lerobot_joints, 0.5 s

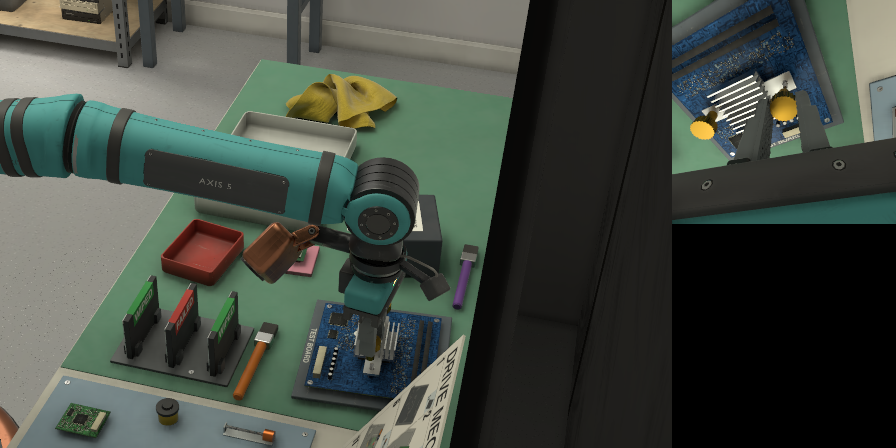R joints -9 20 77 0 83 -167, 850 126 79, 0 0 -100, -7 -100 0, 23. Camera 1079 -896 1056, -21 77 -60, 96 29 3
{"j1.pos": -9.1, "j2.pos": 20.0, "j3.pos": 76.9, "j4.pos": 0.0, "j5.pos": 83.0, "j6.pos": -167.0, "grip.pos": 21}

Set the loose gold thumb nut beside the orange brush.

{"j1.pos": -16.1, "j2.pos": 11.7, "j3.pos": 87.7, "j4.pos": 0.0, "j5.pos": 80.3, "j6.pos": -109.3, "grip.pos": 0}
